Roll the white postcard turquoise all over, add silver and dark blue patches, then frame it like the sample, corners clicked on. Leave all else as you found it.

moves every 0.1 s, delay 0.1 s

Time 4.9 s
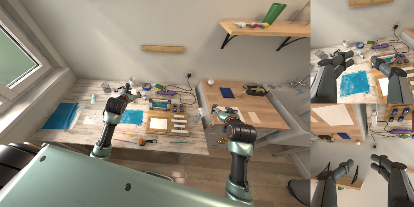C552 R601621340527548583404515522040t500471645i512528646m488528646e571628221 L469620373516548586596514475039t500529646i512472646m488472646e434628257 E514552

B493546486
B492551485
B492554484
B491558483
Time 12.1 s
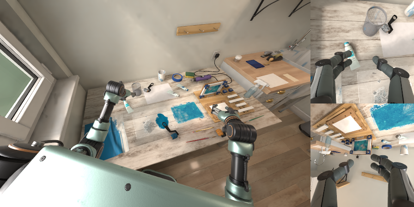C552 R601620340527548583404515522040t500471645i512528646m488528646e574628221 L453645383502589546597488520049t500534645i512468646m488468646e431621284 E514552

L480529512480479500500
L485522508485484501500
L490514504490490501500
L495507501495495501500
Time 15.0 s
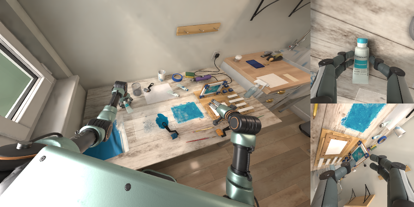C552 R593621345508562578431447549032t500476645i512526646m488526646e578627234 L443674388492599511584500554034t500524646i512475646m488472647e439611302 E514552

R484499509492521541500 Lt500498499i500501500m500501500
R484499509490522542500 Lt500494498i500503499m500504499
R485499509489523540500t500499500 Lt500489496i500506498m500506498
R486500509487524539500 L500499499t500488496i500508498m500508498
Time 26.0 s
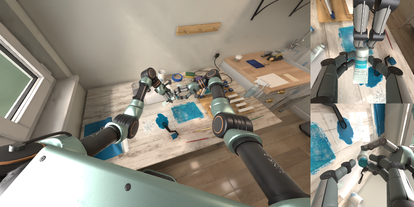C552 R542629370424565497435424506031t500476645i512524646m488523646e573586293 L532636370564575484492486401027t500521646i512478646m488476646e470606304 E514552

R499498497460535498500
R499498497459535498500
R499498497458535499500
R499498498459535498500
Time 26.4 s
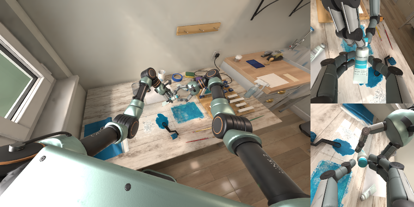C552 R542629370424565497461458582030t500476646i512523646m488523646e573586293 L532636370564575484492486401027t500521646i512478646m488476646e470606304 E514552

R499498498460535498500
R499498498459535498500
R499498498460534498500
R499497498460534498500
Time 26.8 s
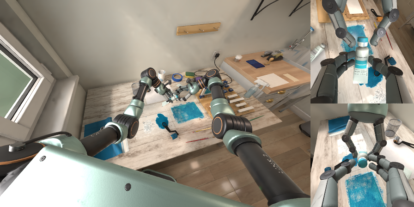C552 R542629370424565497504510599030t500476646i512523646m488523646e573586293 L532636370564575484492486401027t500521646i512478646m488476646e470606304 E514552

R499498498459535498500
R499498498459535498500
R499498499459536498500
R499498499460535498500
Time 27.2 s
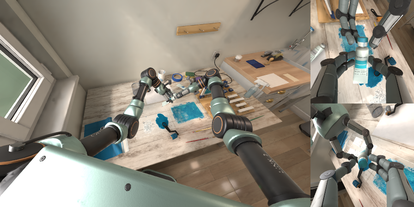C552 R542628370424565497549561562030t500476646i512523646m488523646e573586293 L532636370564575484492486401027t500521646i512478646m488476646e470606304 E514552

R499499499460534498500
R500499499459535498500
R500498498460534498500
R500499498460534498500
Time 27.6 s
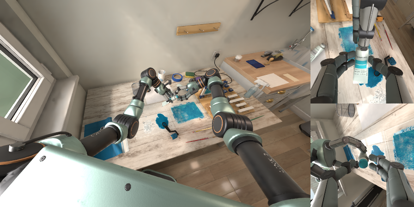C552 R542628371424565497565575486030t500476646i512523646m488523646e573585294 L532636370564575484492486401027t500521646i512478646m488476646e470606304 E514552

R500499499460535498500
R500499498460535498500
R500499498460534499500
R500499498467528499500
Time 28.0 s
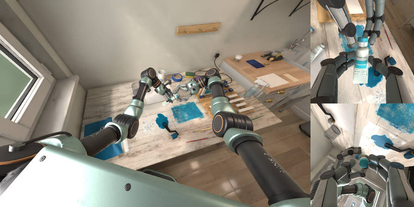C552 R542629371424565497535537414030t500476646i512523646m488523646e573585294 L532636370564575484492486401027t500521646i512478646m488476646e470606304 E514552

R500499498477520499500
R499499497487511499500
hold
hold
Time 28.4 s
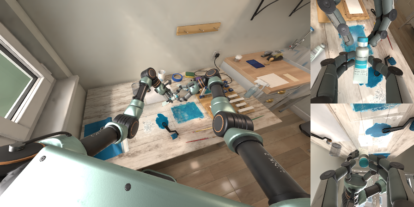C552 R542629371424565497512509401030t500476646i512523646m488523646e573585294 L532636370564575484492486401027t500521646i512478646m488476646e470606304 E514552

hold
Rt500505500i500496500m500496500
hold
R500499498501499500500t500505500i500496500m500496500
Rt500505500i500496500m500496500
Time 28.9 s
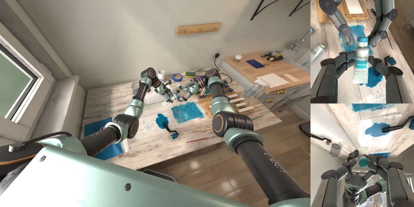C552 R542629371424565497512509401024t500479646i512521646m488521646e573585294 L532636370564575484492486401027t500521646i512478646m488476646e470606304 E514552

R500498498501500500500t500505500i500496500m500496500
R500498498503498500500t500505500i500496500m500496500
R499498497511491501500t500505500i500496500m500496500
R499498497521482501500t500501500i500495500m500501500
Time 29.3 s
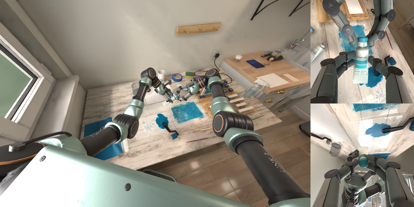C552 R542629371424565497516514402015t500485646i512517647m488517646e573585294 L532636370564575484492486401027t500521646i512478646m488476646e470606304 E514552

R499498497530474501500t500506497i500496498m500496498
R499498497537469502500t500518491i500487494m500487495
R499498497540467502500t500528484i500479490m500479491
R500498497541465502500t500529483i500477490m500477490
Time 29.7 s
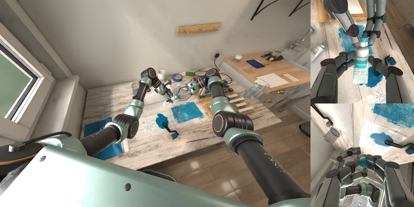C552 R542628371424565497545550426012t500486645i512515646m488516646e573585294 L532636370564575484492486401027t500521646i512478646m488476646e470606304 E514552

R500498497540466501500i500478490
R500498497541465502500
R500498497541465502500
R500498497541466502500t500522488i500483493m500481492
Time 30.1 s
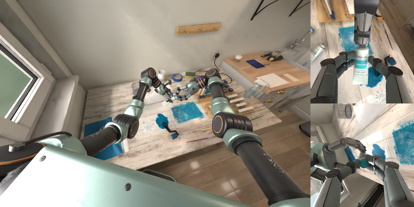C552 R542628370424565496565576497009t500488644i512514646m488515646e573585294 L532636370564575484492486401027t500521646i512478646m488476646e470606304 E514552

R500499497542465502500t500519490i500486494m500483493
R501499497541465502500
R501499498541466502500
R501499498541466502500t500521490i500485494
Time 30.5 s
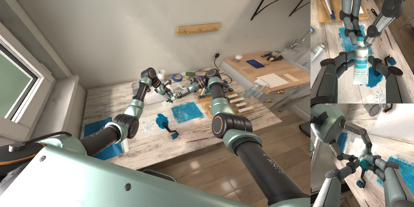C552 R542628370424565496545556570010t500488644i512514646m488515646e573586293 L532636370564575484492486401028t500521646i512477646m488476646e470606304 E514552

R501499498542465502500t500524487i500482492m500480491
R501499498541466502500t500526485i500480491m500478490
R500499498541465502500t500528484i500479490m500477490
R500499499542465501500
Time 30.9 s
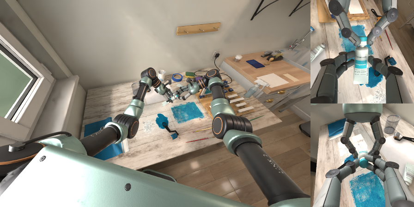C552 R542629370424564497491494599009t500488644i512513646m488515646e573587293 L532636370564575484493486401028t500521646i512477646m488475646e470605304 E514552

R500498499541466501500
R500498499540466502500
R500498499540465502500
R501499499541466502500
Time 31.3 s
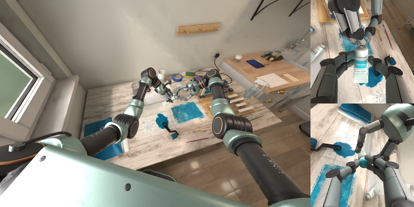C552 R543629370424565497452447569009t500488644i512513646m488515646e573586293 L532635370564575484493486401028t500521646i512477646m488475646e470605304 E514552

R500498499542465502500 L500499498
R500498499542465502500
R499498499541465502500
R499498499541465502500
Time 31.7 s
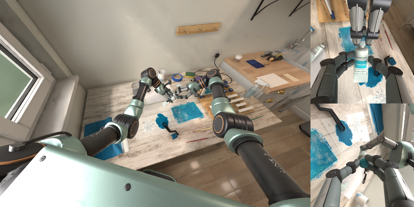C552 R543629371424565497436424497009t500488644i512514646m488515646e573585293 L532636370564575484492485401028t500521646i512477646m488475646e470606304 E514552

R499498498541465501500
R499498498540467501500
R499498498533472502500
R500497498525479501500
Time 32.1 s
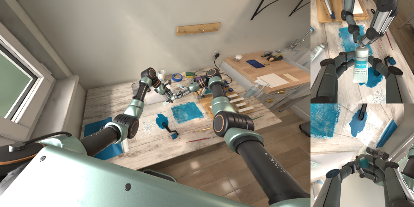C552 R543629371424565497461451422009t500488644i512513646m488515646e573584294 L532635370564575484492486401028t500521646i512477646m488475646e470606304 E514552

R507492498514489500500
R514487498
R517485499t500527484m500476488
R514486498t500522489i500483493m500480491
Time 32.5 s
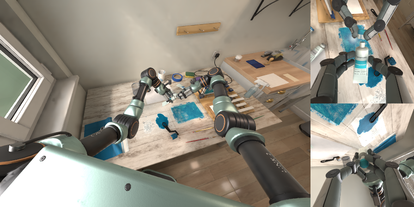C552 R546626371424565497474466410009t500488644i512513646m488515646e575584294 L532636370564575484492486401028t500521646i512477646m488475646e470606304 E514552

R508491498t500518491i500486494m500483493
hold
hold
hold
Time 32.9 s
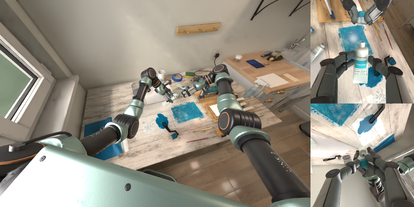C552 R550622371424565497474465410010t500488645i512514646m488515646e577581295 L532636370564575484492486401028t500521646i512477646m488475646e470606304 E514552

R499499497
L499499499501501500500i500509498
L496501499507505499500
L491503499514510499500
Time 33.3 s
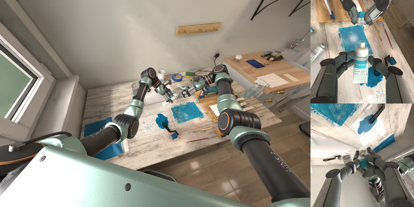C552 R550623371424565497474465410010t500488645i512514646m488515646e577582294 L532636370564575484491487401028t500521646i512477646m488475646e470606304 E514552

L485505498522517499500
L482507499528523500500
L480509499532527501500
L479509499534529502500
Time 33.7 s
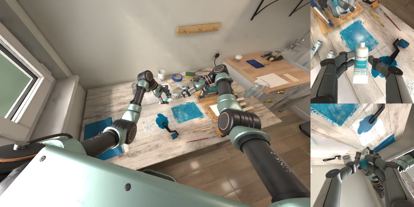C552 R550623371424565497474465410010t500488645i512514646m488515646e577582294 L524639370562579495459527413028t500521646i512477646m488475646e467612298 E514552

L478510499535530503500
L478510499535531505500
L478509499533530507500
L479509500532530509500
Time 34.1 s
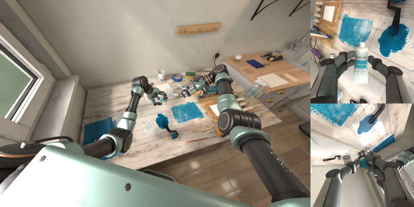C552 R550623371424565497474465410010t500488645i512514646m488515646e577582295 L516643370558581508429555456028t500521646i512477646m488475646e463617292 E514552

L479510499532531510500
L479510499532531512500
L478510499531531513500
L479510499530532515500
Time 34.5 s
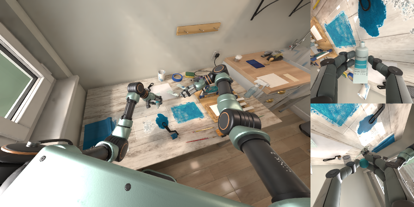C552 R550623371424565497474465410010t500488645i512514646m488515646e577582295 L506648371552582523415548520028t500521646i512477646m488475646e458621284 E514552

L479509500529531516500
L479510500528530517500
L480513499523524515500
L481516499516517511500
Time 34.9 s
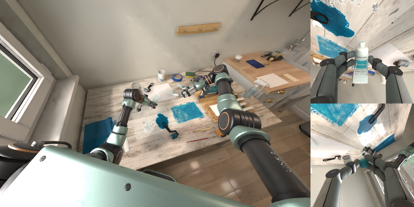C552 R550623371424565497474465410010t500488645i512514646m488515646e577582295 L497653372546582536428510569028t500521646i512477646m488475646e452625277 E514552

L486522499508509506500
L493525500
Rm500482492 L498523499
L500516499500500500500
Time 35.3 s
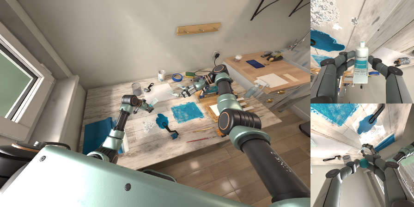C552 R550623371424565497474465410010t500488645i512514646m488515646e577582295 L492663372544581539436497577028t500521646i512477646m488475646e447626273 E514552

L501508498
L500502499
hold
hold
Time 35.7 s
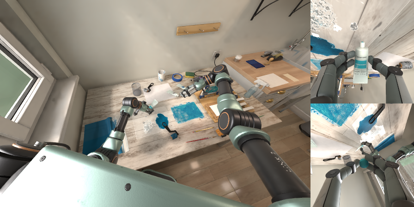C552 R550623371424565497474465410010t500488645i512514646m488515646e577582295 L492667372544581539437497577028t500521646i512477646m488475646e447627272 E514552

L500498499
hold
hold
L501498499
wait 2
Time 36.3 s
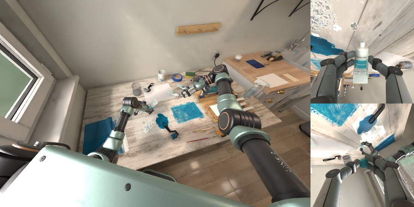C552 R550623371424565497474465410010t500488645i512514646m488515646e577582295 L492667372544581539436497577028t500521646i512477646m488475646e447627272 E514552

hold
Lt500481492i500514496m500515495
Lt500472486i500522493m500523492
L500499497t500471485i500522492
L501499494i500522492m500523492
L502499493
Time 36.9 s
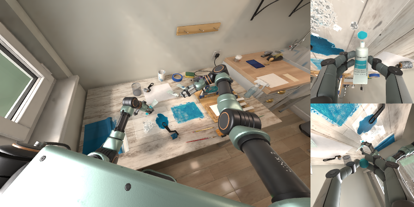C552 R550623371424565497474465410010t500488645i512514646m488515646e577582295 L492666372544581539436497577025t500520645i512478646m488476646e447627272 E514552

L501499493500501500500i500522492
L501499493
L501499494
L502499494
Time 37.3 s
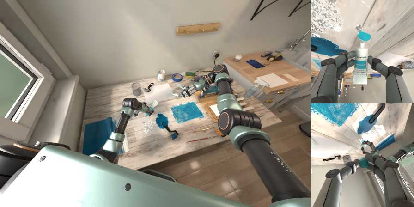C552 R550623371424565497474465410010t500488645i512514646m488515646e577582295 L493667369544581538437497578025t500519644i512478646m488476646e448627270 E514552

L502499493
L501499493500501500500
L501499493
L501499494
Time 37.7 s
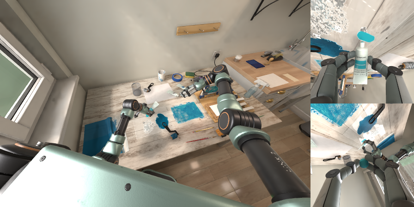C552 R550623371424565497474465410010t500488645i512514646m488515646e577582295 L494667367544581538438497578025t500519644i512478646m488476646e448628267 E514552

L501499494
L499498494
L498499494
L496499495
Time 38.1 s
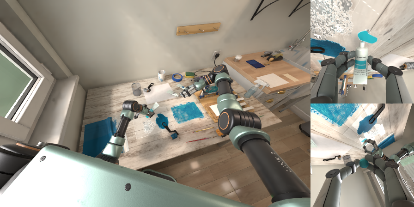C552 R550623371424565497474465410010t500488645i512514646m488515646e577582295 L494667364544581538438497578025t500519644i512478646m488476646e448628265 E514552

L495499496
Rt500518492m500481491 L494499497
L494499498
L495499500
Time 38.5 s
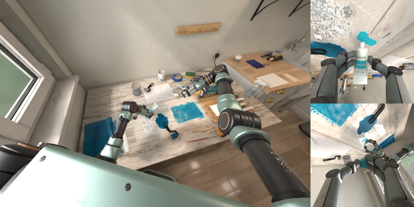C552 R550623371424565497474465410010t500488645i512514646m488515646e577582295 L492667363544581538438497578025t500519644i512478646m488476646e446628264 E514552

L495499502
Rt500520490 L496499503
L497498504
Rt500521489i500485493 L498498505
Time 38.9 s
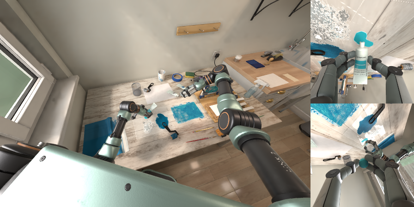C552 R550623371424565497474465410010t500487645i512513646m488515645e577582295 L490667364544581538438498578025t500519644i512478646m488476646e444628265 E514552

Ri500484493m500481491 L498499505
Rt500522489m500480491 L498499505t500473487
L498499504
Rt500523488i500483493m500479490 L499498504
